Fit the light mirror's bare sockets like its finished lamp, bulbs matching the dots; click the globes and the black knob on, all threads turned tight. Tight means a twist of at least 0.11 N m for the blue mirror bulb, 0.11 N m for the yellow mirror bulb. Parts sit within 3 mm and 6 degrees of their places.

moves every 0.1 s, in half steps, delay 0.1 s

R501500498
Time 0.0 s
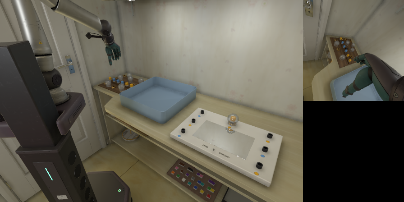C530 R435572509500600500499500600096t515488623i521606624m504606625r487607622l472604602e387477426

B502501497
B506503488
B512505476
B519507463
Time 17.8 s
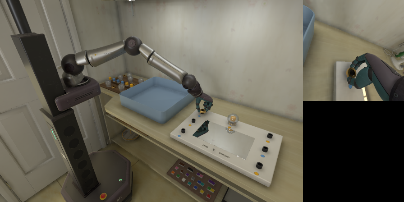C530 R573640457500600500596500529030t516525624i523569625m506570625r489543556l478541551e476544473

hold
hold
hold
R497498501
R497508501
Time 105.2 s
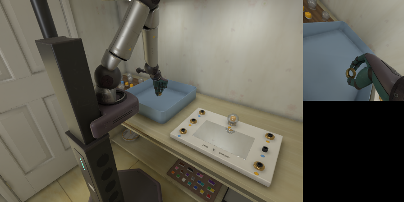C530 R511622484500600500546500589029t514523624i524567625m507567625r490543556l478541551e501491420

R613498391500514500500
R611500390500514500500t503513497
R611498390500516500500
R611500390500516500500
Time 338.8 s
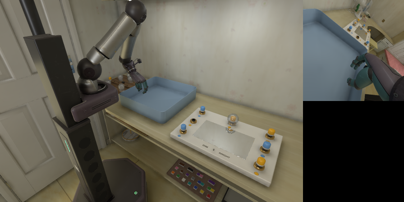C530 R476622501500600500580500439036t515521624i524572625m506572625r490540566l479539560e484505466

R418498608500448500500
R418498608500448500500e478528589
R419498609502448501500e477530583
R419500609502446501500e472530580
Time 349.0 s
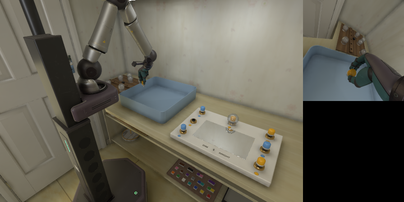C530 R483616517500600500452500588017t515530624i524561625m506563625r490543556l478542551e465490463

R601500384500478500500
R601500384500476500500
R601500384498476499500
R601500384498476499500
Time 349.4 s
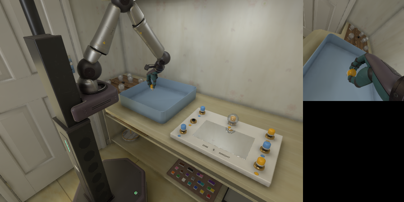C530 R500616499500600501442499581017t515530624i524561625m506563625r490543556l478542551e472493458

R599500383497478501500
R599500383499478502500e557542472
R599500383500478500500e557548472
R600500386500478500500
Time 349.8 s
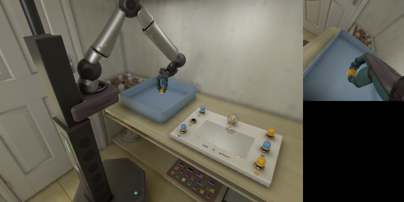C530 R516616480500600500432500573017t515530624i524561625m506563625r490543556l478542551e480498453

R600500386498476499500
R600500386498476499500
R600504386498476499500
R598512385500478500500
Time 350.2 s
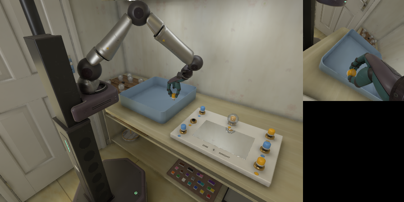C530 R532616462500600501423499564017t515530624i524561625m506563625r490543556l478542551e490507448

R596522388500478500500
R589542396500478500500e561610463
R577560410498478499500
R554570436499482497500
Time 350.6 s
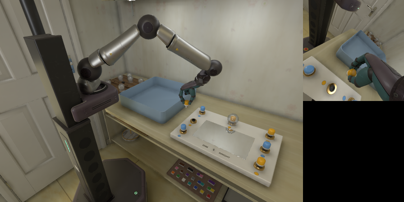C530 R549620443499600501415499552017t515530624i524561625m506563625r490543556l478542551e502527439

R530566462
R512546482499494497500
hold
hold
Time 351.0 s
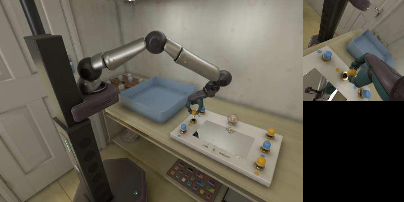C530 R555630436500600501412499547017t515530624i524561625m506563625r490543556l478542551e505536437

hold
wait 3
R496498503
R495498504
hold
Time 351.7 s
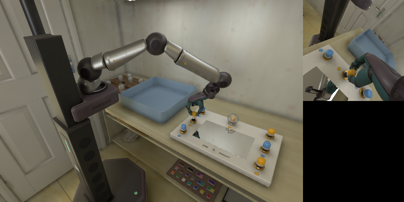C530 R555631436500600500411500546017t515530624i524561625m506563625r490543556l478542551e506536437

hold
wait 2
R497500496
R498502495
R498506495
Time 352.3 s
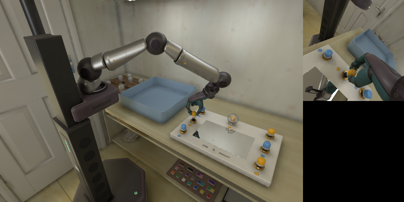C530 R555631436500600500411500546017t515530624i524561625m506563625r490543556l478542551e506536438

R496510498
R497514501
R497514501
R497510501
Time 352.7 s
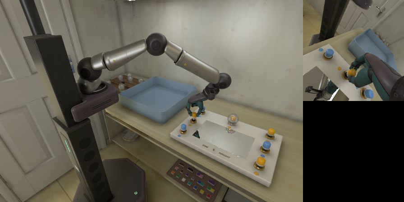C530 R555633436500600500411500546017t515530624i524561625m506563625r490543556l478542551e506538437

hold
hold
hold
R497500501500504500500
R497502501500512500500
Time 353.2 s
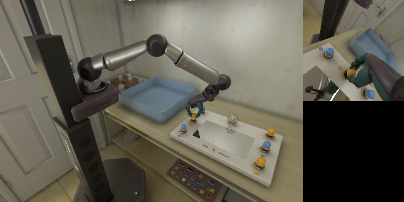C530 R555634436500600500411500546017t515530624i524561625m506563625r490543556l478542551e506538437

R497502501500530500500
R497502501500552500500
R497502501500584500500
R497502501500614500500e476444461
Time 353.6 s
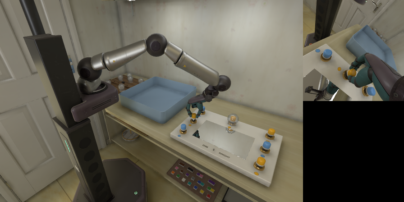C530 R555634436500600500421500562017t515530625i524561625m506563625r490543556l478542551e505536434

R497502501500632500500
R497502501500642500500
R499502502500646500500
R499502502502648501500e450414486
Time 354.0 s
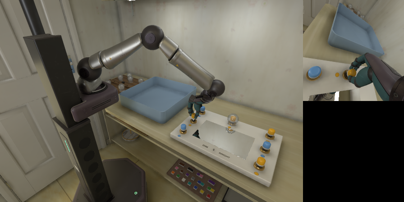C530 R555634436500600500470500595017t515529625i524561625m506563625r490543556l478542551e501527429

R499502502503648499500
R500500500501644498500
R500500500500636500500
R500502500500624500500
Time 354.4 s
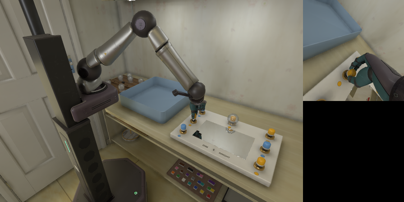C530 R555634437501600501547499588018t516529625i524561625m506562625r490543556l478542551e493514427

R501500498500612500500t500523492m499491497
R496502498499596502500e479472521
R496504500500586504500e495480575
R496502498500578504500
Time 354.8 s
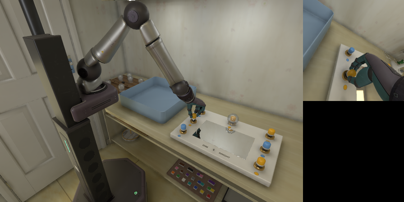C530 R555634437501600501590499543018t515528625i524560625m506561625r490543556l478542551e488507427

R496502498499580502500
R497502496497592501500
R497502496497608501500
R497502496498622499500
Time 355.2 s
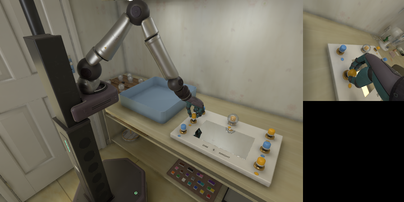C530 R555634437499600501600501500017t514529624i524560625m505563625r490543556l478542551e488505447

R497502496498634499500
R496502498498640499500
R496502498498644499500
R496502498496646498500
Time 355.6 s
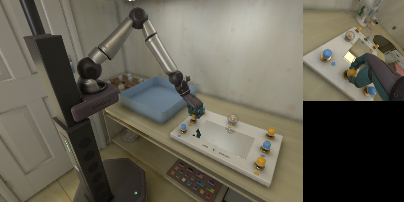C530 R555634437499600502577502436017t514529624i524561625m505563625r490543556l478542551e485513478

R496502498496648500500
R496502498497648501500
R495502497499646502500
R495502497499646502500
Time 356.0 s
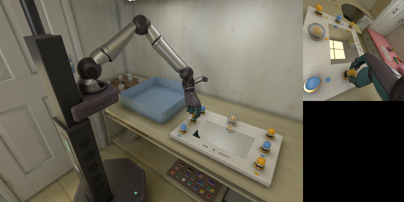C530 R556635436501600501498501400017t514529624i524560625m505563626r490543556l478542551e492522476

R494502499499646502500
R494502499501646503500
R494502499502646501500t503522493m500489496
R494502499502646501500
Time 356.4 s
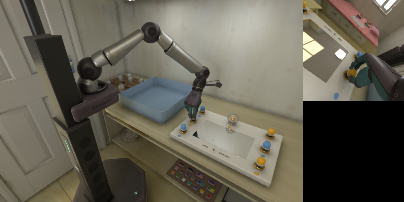C530 R555635436501600500435500424017t514529624i524561625m505563626r490543556l478542551e501529460

R496502500502648501500
R496502500502648501500
R496502500504648502500
R496502500504646502500
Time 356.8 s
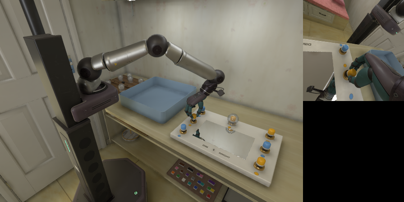C530 R555635436501600499400501494017t515529624i524561625m506563625r490543556l478542551e506540434

R497502501504642502500
R497500501502606501500
R497500501502564501500
hold
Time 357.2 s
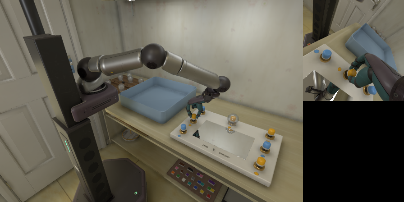C530 R555635436500600500422500563017t514529624i524561625m506563626r490543556l478542551e501544410

hold
hold
hold
R499500502t503518494i498492497m500491496e498510492
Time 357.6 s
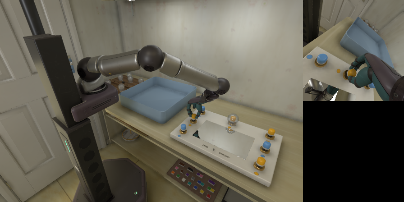C530 R555635436500600500431500572017t514529624i524561625m506563626r490543556l478542551e500544406

R499498502500496500500t501507498i499497499m500497499e499514493
R500498500500488500500t500499500i500501500m500501500
R500498500500472500500t499497500i500503500m500503500
R500500500499436497500t499496500i500504500m500505500
